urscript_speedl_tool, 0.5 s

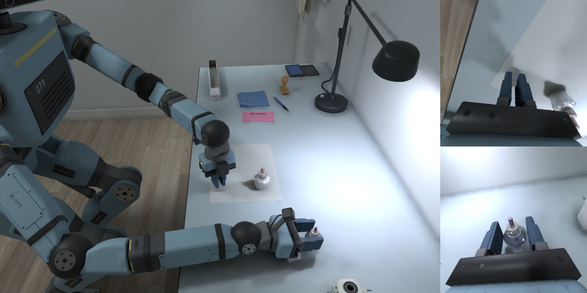R 203 696 534, 98 15 15, 15 0 -99, 44. L -34 703 749, 0 100 0, 91 0 41, 11. Camera 739, -2 61 79, 100 4 0

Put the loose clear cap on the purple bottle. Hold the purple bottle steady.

speedl(in_tool([0.011, -0.024, -0.020, 0.05, 0.00, -0.02]), a=5) # right
rq_move(156) # right
speedl(in_tool([0.001, 0.001, -0.028, 0.00, 0.00, 0.00]), a=5) # left
rq_move(233) # left
